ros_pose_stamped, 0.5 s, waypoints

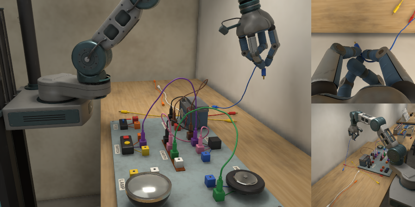R 727 -242 1100, 31 -13 -94, 70 70 14, 0, tips 0 -20 157, 10 0 157, 0 -23 109, -10 0 157. Base. Camera 250 -1026 1247, 16 93 -32, 99 -17 1
pose: {position: {x: 0.7270, y: -0.2420, z: 1.1001}, orientation: {x: 0.389, y: 0.905, z: 0.004, w: 0.171}}
gripper: {position: 0.0000}
thumb: {thumb_x: 0.0000, thumb_y: -0.0197, thumb_z: 0.1571}
index: {index_x: 0.0100, index_y: 0.0000, index_z: 0.1572}
middle: {middle_x: 0.0000, middle_y: -0.0230, middle_z: 0.1094}
ring: {ring_x: -0.0098, ring_y: 0.0000, ring_z: 0.1573}
base: {forward: 0.0000, left: 0.0000, turn_left: 0.000}

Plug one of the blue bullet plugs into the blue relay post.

pose: {position: {x: 0.6496, y: -0.3488, z: 1.0960}, orientation: {x: 0.463, y: 0.870, z: 0.037, w: 0.166}}
index: {index_x: 0.0077, index_y: 0.0000, index_z: 0.1558}
middle: {middle_x: 0.0000, middle_y: -0.0232, middle_z: 0.1098}
ring: {ring_x: -0.0076, ring_y: 0.0000, ring_z: 0.1565}
base: {forward: 0.0001, left: 0.0000, turn_left: 0.000}
